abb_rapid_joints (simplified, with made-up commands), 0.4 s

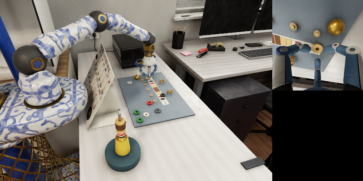R joints -36 71 -26 54 28 59 -64, 621 264 29, 1 0 -100, 23 97 0, 41, tips 0 -29 132, 25 14 132, -24 14 133. Torso joints 577. Base. Camera 284 -670 607, 21 79 -57, 96 -27 -1
MoveAbsJ [-36.5,71.0,-25.6,54.2,27.9,59.4,-63.8], v10, fine, tool0;
g_MoveTo 40.8;
Set_thumb [0.0,-28.7,132.5];
Set_index [24.5,14.3,132.5];
Set_middle [-24.3,14.0,132.5];
Set_torso [576.5];
Set_base [0.0,0.0,0.0];

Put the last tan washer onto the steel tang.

MoveAbsJ [-37.1,73.0,-26.6,54.4,29.9,57.7,-64.6], v60, fine, tool0;
g_MoveTo 40.7;
Set_thumb [0.0,-28.9,132.3];
Set_index [24.6,14.7,132.6];
Set_middle [-24.7,14.1,132.7];
Set_base [0.1,0.1,0.0];
